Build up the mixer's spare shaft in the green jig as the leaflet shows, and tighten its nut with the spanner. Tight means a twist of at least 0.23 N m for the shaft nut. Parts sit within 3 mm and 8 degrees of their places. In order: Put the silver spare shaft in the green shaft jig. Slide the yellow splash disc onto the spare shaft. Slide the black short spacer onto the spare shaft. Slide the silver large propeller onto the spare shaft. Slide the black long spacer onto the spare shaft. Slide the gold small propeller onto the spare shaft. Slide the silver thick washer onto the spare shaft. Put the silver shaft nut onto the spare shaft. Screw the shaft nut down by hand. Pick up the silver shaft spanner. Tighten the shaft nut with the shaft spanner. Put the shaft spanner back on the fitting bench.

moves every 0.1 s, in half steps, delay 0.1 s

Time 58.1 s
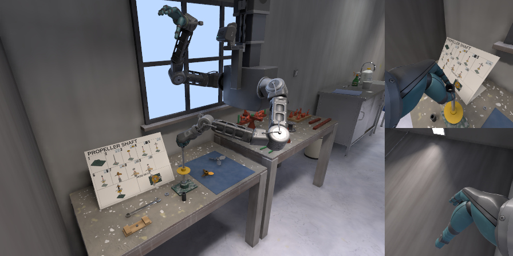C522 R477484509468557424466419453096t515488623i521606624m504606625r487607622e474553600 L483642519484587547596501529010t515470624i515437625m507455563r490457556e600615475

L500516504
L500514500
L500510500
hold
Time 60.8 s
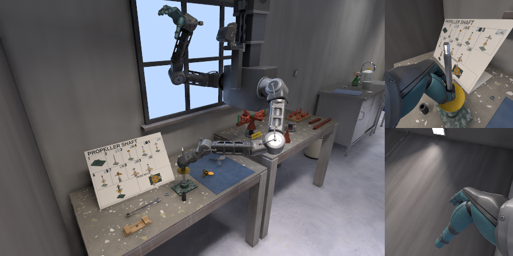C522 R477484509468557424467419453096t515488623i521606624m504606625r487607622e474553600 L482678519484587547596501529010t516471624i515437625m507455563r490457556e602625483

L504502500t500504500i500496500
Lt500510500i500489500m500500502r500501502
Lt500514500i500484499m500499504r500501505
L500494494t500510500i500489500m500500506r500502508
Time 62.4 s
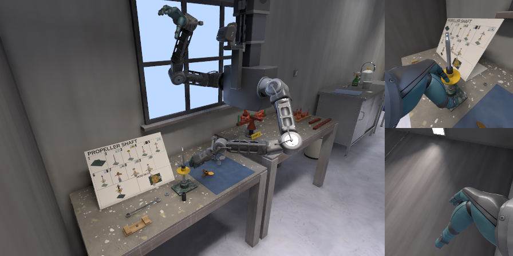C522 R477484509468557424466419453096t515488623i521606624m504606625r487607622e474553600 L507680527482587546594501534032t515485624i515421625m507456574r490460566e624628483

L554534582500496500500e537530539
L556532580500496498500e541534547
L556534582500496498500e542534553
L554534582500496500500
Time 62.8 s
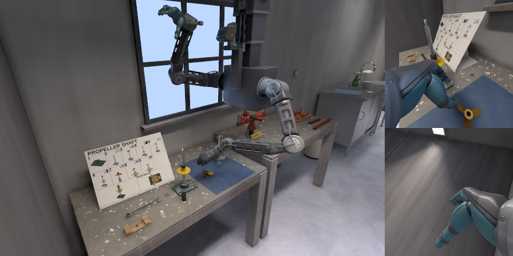C522 R477484509468557424466419453096t515488623i521606624m504606625r487607622e474553600 L517686543482587546593500536032t515485624i515421625m507456574r490460566e633635493

L554534582
L556534582500496500500
L556534582
L556534582500496500500e540516563
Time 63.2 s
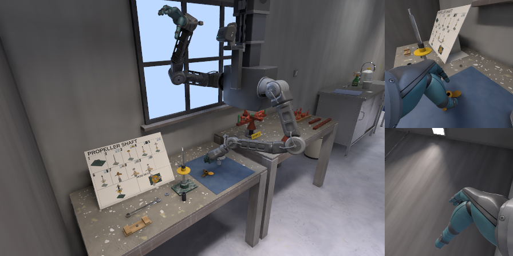C522 R477484509468557424467419453096t515488623i521606624m504606625r487607622e474553600 L529694561480587546592501539032t515485624i515421625m507456574r490460566e643640507

L554534582e539512565
L554534582500496498500e541508571
L554534580e539504571
L547528570500498500500e534500561
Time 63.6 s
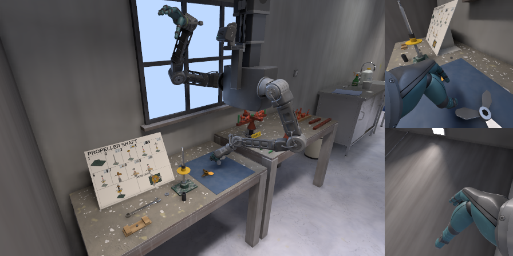C522 R477484509468557424467419453096t515488623i521606624m504606625r487607622e474553600 L541701579480587545591500541032t515485624i515421625m507456574r490460566e651642522

L536522553500498500500e525498546
L518512527
L505504508
hold
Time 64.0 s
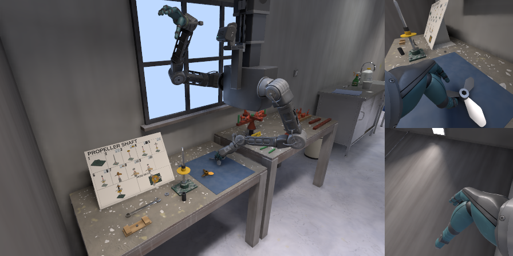C522 R477484509468557424466419453096t515488623i521606624m504606625r487607622e474553600 L547705589479587545591500542032t515485624i515421625m507456574r490460566e655642528

hold
L497506512500502500500
L492514524500506500500t500495500i500505500m500500499r500500499
L490518531500508500500t500496500i500503500m499500500r501500500
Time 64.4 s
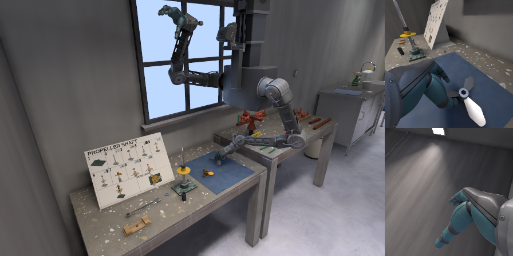C522 R477484509468557424466419453096t515488623i521606624m504606625r487607622e474553600 L547706590480587545591500541032t515485624i515421625m507456574r490460566e653643530

L490518533500508500500t500494500i501505500m500500499r500500499
L494522530t500501500i500501500m500500501r500500501
L496522522500504500500t499500500
L499518514i499499500
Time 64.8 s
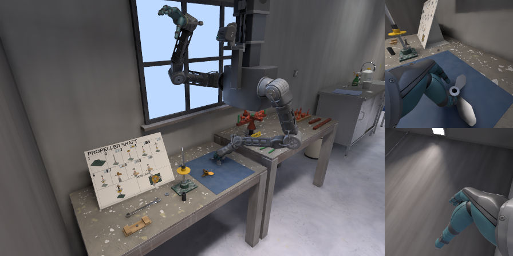C522 R477484509468557424466419453096t515488623i521606624m504606625r487607622e474553600 L545711597482587546593500536026t515482624i515426626m506456574r490460566e650645533

L500512506
L500506502
L500502500
hold
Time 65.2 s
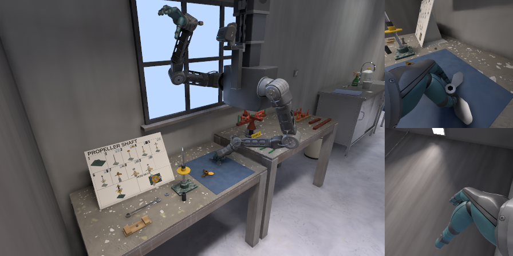C522 R477484509468557424466419453096t515488623i521606624m504606625r487607622e474553600 L545712598482587546593500536026t515482624i515425626m506456575r490460566e649645534

hold
Lt500495500i500506500
hold
Li500506500
Lt500496500i500506500
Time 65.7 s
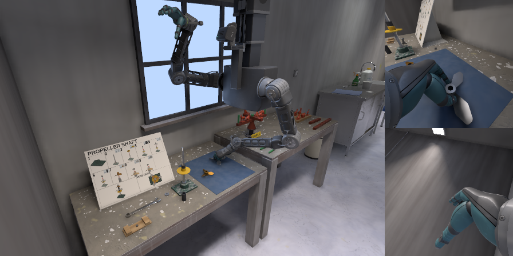C522 R477484509468557424466419453096t515488623i521606624m504606625r487607622e474553600 L545712598482587546593500536020t515478624i515430626m506456575r490460566e649645534

Lt500496500i500506500
Lt500496500i500506500
Lt500495500i500501500
Lt500495500i500500499
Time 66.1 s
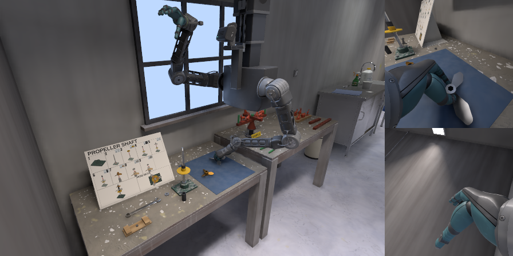C522 R477484509468557424467419453096t515488623i521606624m504606625r487607622e474553600 L545712598482587546593500536016t515476625i515433626m506456575r490460566e649645534

Lt500494500
Lt500494500
Lt500496499i501505499m500500499
Lt500492498i501512498m500500497r500500498
Lt501488496i503517496r500500497
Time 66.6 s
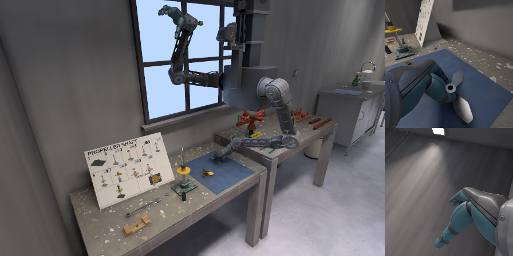C522 R477484509468557424467419453096t515488623i521606624m504606625r487607622e474553600 L545712598482587546593500536014t515473625i515433626m506456574r490460566e649645534

Lt501486496i503517495m500500497
L500492500t501485496m500500497r500500497
L500476500m500500497r500500497
L493456491i501515496m500500497e501498480
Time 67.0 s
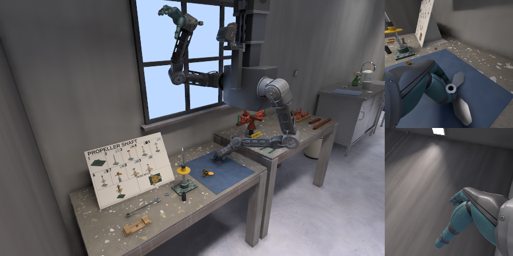C522 R477484509468557424466419453096t515488623i521606624m504606625r487607622e474553600 L545709598482587546593500536013t514473625i516435625m507456569r490460562e650645534

L484438477m500500497r500500497e496498468
L471430458500498500500e491498459
L464430445m500500497r500499497e485498455
L460432437500498500500e479498452
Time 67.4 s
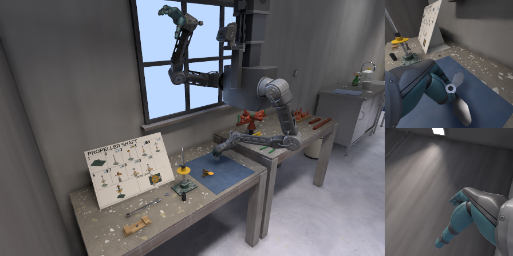C522 R477484509468557424467419453096t515488623i521606624m504606625r487607622e474553600 L540696590482587546593500537013t514473624i515435626m507456567r490459559e648644526

L459432435500496500500m500500497r500499498e478498450
L459432435
L459434435t503484496m500499498r500499498
L459434435500498502500
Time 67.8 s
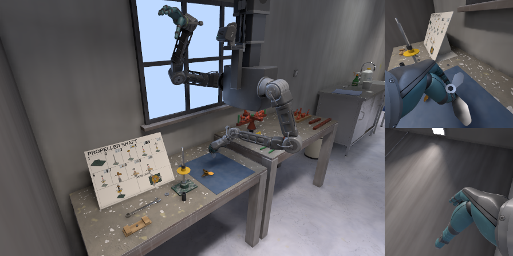C522 R477484509468557424466419453096t515488623i521606624m504606625r487607622e474553600 L531682576481587546592500538013t514473624i515434626m507456564r490458557e642644516

L459432435
L458432437500498500500
L457432435500496500500e459492457
L459434435e457488455
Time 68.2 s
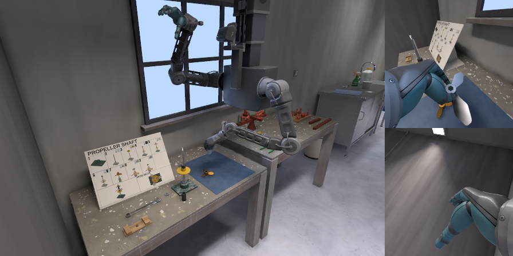C522 R477484509468557424466419453096t515488623i521606624m504606625r487607622e474553600 L521666560480587545591500541013t515473625i515434626m507455563r490458556e635642507

L459434435500498500500
L459432435500498500500
L458432437
L460434437500498500500
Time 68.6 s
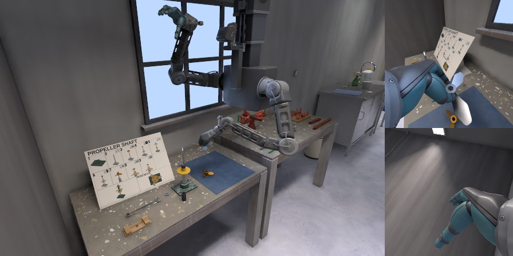C522 R477484509468557424467419453096t515488623i521606624m504606625r487607622e474553600 L513653548479587545591500541013t515473625i515434626m507455563r490458556e625639498

L459434435500496500500
L459432435
L459432435500498500500
L457438431500496500500
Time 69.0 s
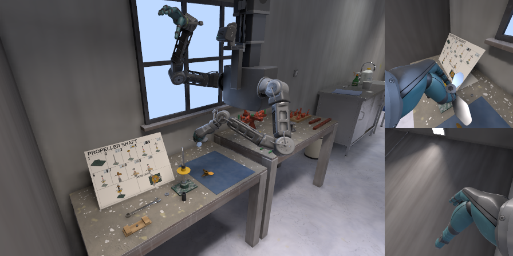C522 R477484509468557424467419453096t515488623i521606624m504606625r487607622e474553600 L504639534479587545590500543013t515473625i515434626m507455563r490458556e615635491

L453450426
L452470422
L450496420498496502500
L453516426e483484485
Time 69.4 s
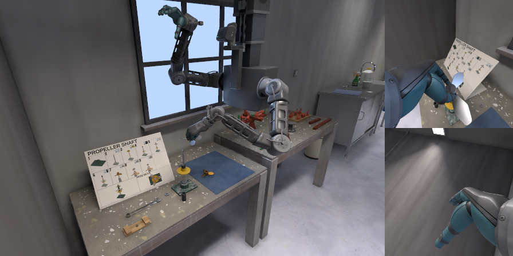C522 R477484509468557424467419453096t515488623i521606624m504606625r487607622e474553600 L494632517477587544589500545013t515473625i515434626m507455563r490458556e608630486

L462526443500498500500
L477522462
L491510483
hold
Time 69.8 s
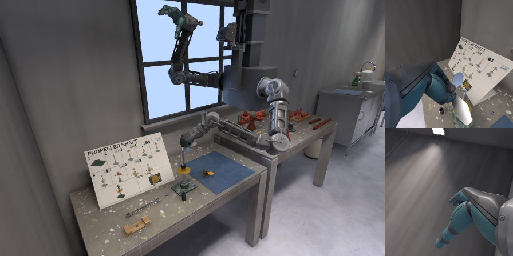C522 R477484509468557424467419453096t515488623i521606624m504606625r487607622e474553600 L488637508477587544589500546013t515473625i515434626m507455563r490458556e606628485

hold
hold
L489502513
L478502528
L471502540
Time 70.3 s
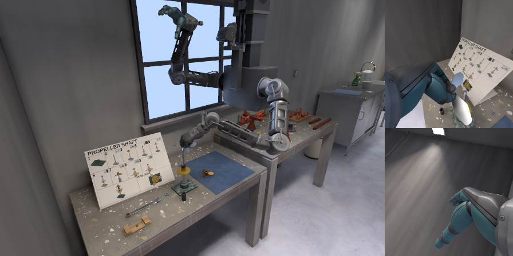C522 R477484509468557424466419453096t515488623i521606624m504606625r487607622e474553600 L487637510477587544589500546013t515473625i515434626m507455563r490458556e603629486

L471504540502502502500
L478512530
L485516519500500500500
L493516510
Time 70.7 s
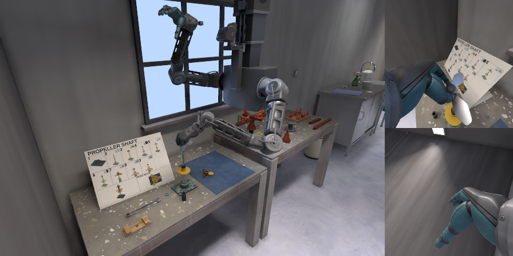C522 R477484509468557424466419453096t515488623i521606624m504606625r487607622e474553600 L481639517477586545589501545013t515473625i515434626m507455563r490458556e599631490

L498514502
L500512498
L502514498
hold
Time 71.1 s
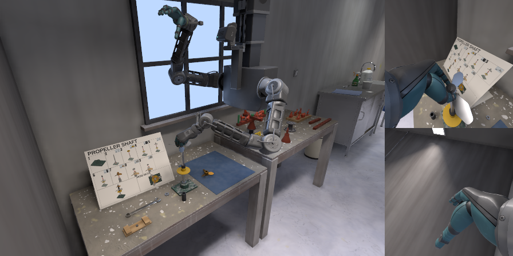C522 R477484509468557424467419453096t515488623i521606624m504606625r487607622e474553600 L481641518476586545589501545013t517473625i515434626m507455563r490458556e599631490

hold
L504494496
L511476489
L531472460
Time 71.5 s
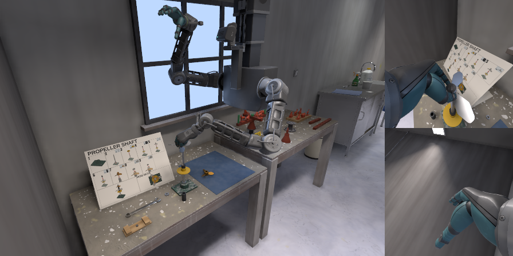C522 R477484509468557424466419453096t515488623i521606624m504606625r487607622e474553600 L481640518477587545589500545013t516472625i515434626m507455563r490458556e599630490

L547482437498498500500
L538494451
hold
hold
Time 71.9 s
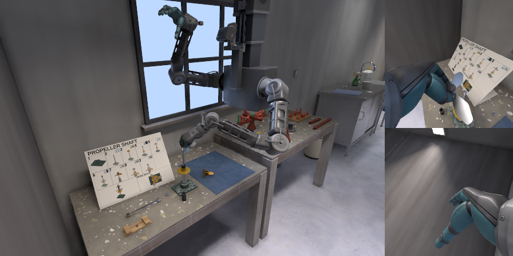C522 R477484509468557424466419453096t515488623i521606624m504606625r487607622e474553600 L489637508477587544589501546013t515472625i515434626m507455563r490458556e606629485

hold
L491502511
L482502527500502500500
L473504540
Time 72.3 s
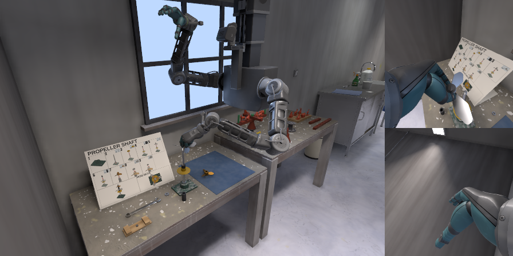C522 R477484509468557424466419453096t515488623i521606624m504606625r487607622e474553600 L487637510477587544589500546013t515472625i515434626m507455563r490458556e604629487

L471504540500502502500t501485496i503516495r500499500
L480510533
L489514517
L495518508
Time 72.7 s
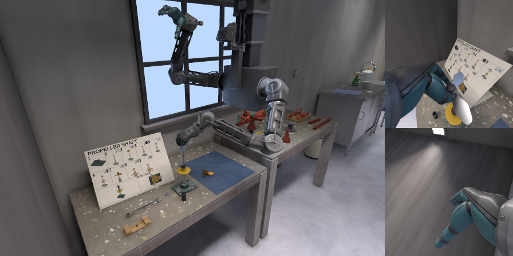C522 R477484509468557424466419453096t515488623i521606624m504606625r487607622e474553600 L482639518477587544589501545013t515473625i516434626m507455563r490457556e599631490

L498514502
L500512500
L502514498
hold
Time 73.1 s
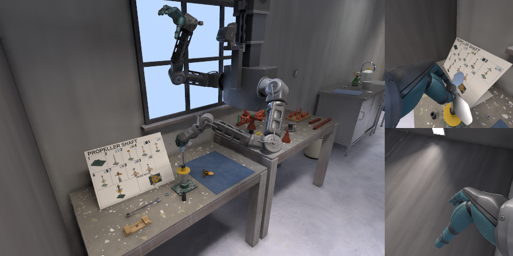C522 R477484509468557424467419453096t515488623i521606624m504606625r487607622e474553600 L481641518476586544589502545013t516473625i516435626m507455563r490457556e600631491

hold
hold
L504494498
L511476491
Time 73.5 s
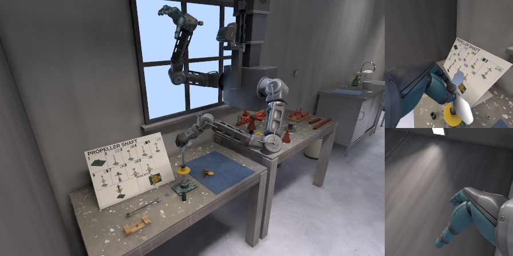C522 R477484509468557424466419453096t515488623i521606624m504606625r487607622e474553600 L482640518477587544589501545013t516473625i516435626m507455563r490457556e600631490

L527472462500498500500e522484474
L541482435500496498500e545480465
L534494448
hold
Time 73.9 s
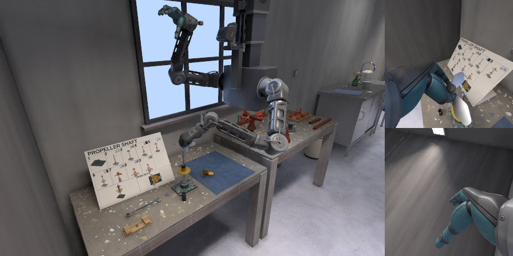C522 R477484509469557424466419453096t515488623i521606624m504606625r487607622e474553600 L489637508477587544588500547013t514473625i516435626m507455563r490457556e606628485

hold
hold
L491500511
L484502529500498502500
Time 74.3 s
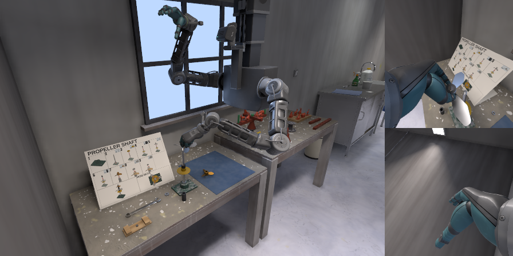C522 R477484509468557424466419453096t515488623i521606624m504606625r487607622e474553600 L487637510477587544589500547013t514473625i516435626m507455563r490457556e605628485

L477504544500496502500
L475506546
L479510535498496500500
L488514521
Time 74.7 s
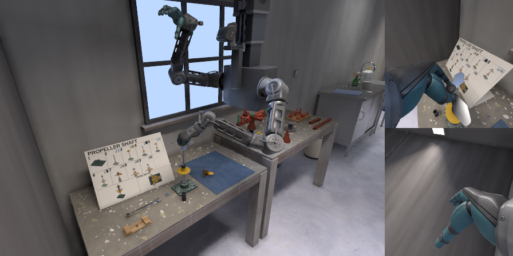C522 R477484509468557424467419453096t515488623i521606624m504606625r487607622e474553600 L483638518475587543587501549013t514473625i516435626m507455563r490457556e600631490

L495516510
L498514502t503484496
L500512498
L502510498
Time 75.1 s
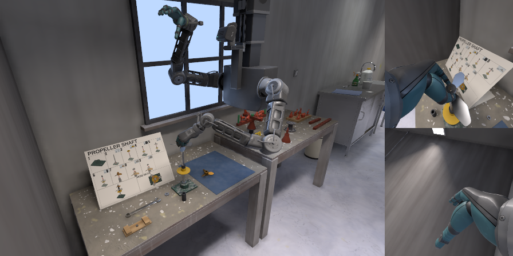C522 R477484509468557424467419453096t515488623i521606624m504606625r487607622e474553600 L482642519475587542587501549013t515473625i516435625m507455563r490457556e600632491

hold
L500500500
hold
hold
L500506500
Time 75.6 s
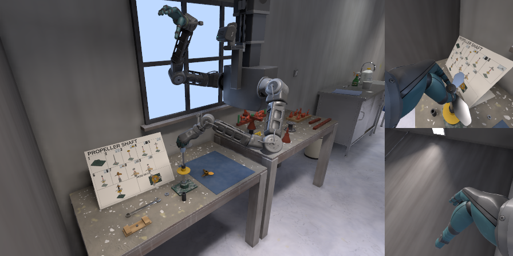C522 R477484509468557424466419453096t515488623i521606624m504606625r487607622e474553600 L482642519475587542587501549013t515473625i516435625m507455563r490457556e601632491

L500514500
L500522500
L500528500
L500546500500498502500
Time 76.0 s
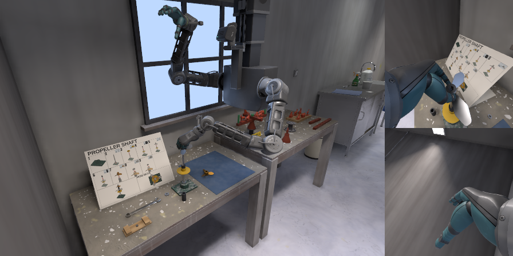C522 R477484509468557424466419453096t515488623i521606624m504606625r487607622e474553600 L482648519475587542587502549013t515473625i516435625m507455563r490457556e602633492

L500566500
L502586500500496498500
L500580500500496500500
L500566500500496500500
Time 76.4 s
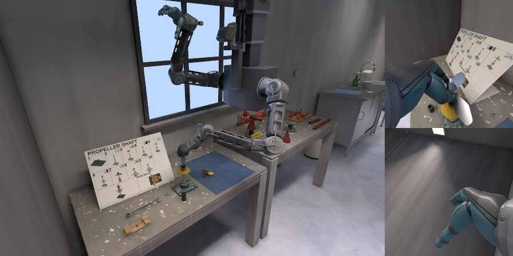C522 R477484509468557424466419453096t515488623i521606624m504606625r487607622e474553600 L482664519474587542586501551013t517473625i516435625m507455563r490457556e605637496

L500550500
L500534500
L500520500
L498508500
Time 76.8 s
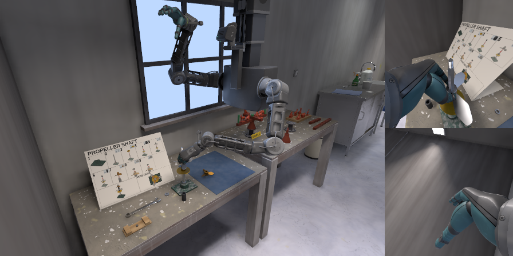C522 R477484509468557424466419453096t515488623i521606624m504606625r487607622e474553600 L482670519474587542586501552013t517473625i516435625m507455563r490457556e607638498

hold
Li501514496
hold
L500506502t500488497i501511497
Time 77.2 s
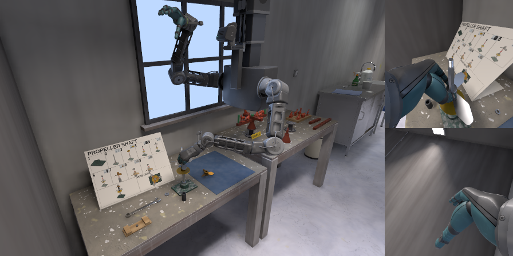C522 R477484509468557424467419453096t515488623i521606624m504606625r487607622e474553600 L482670519474587542586501552013t517473625i515435625m507455563r490457556e607638498

Lt500496499i501504499
L500504502t500501500i501499500
Lt500503500i501497500
Lt500505500i501495500
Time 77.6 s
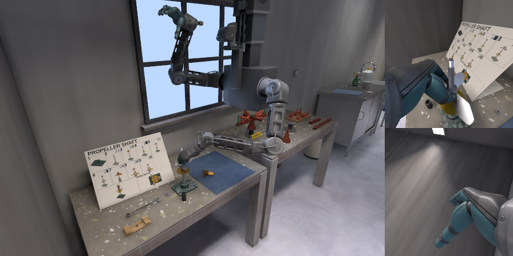C522 R477484509468557424466419453096t515488623i521606624m504606625r487607622e474553600 L482670519474587542586501552016t518475625i516433625m507455563r490457556e607638498

Lt498513500i500487500m500501505r500502504
L500502500t497514499i499489500m500500506r500501505
L502498496t497513499m500500506r500501505
L507492490t497508499m500500506r500501506
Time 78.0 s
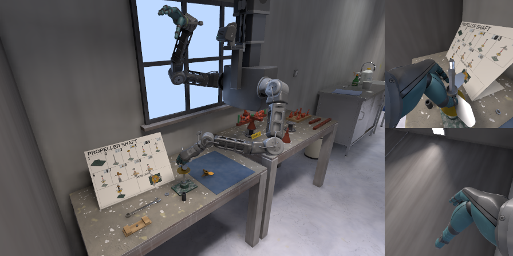C522 R477484509468557424466419453096t515488623i521606624m504606625r487607622e474553600 L482670519474587542586501552035t516488624i515422626m507455569r490458560e607638498

L518480471t499500500e518488473
L527472454t500496501m499501504r500501504
L534468440t501495501
L535472436
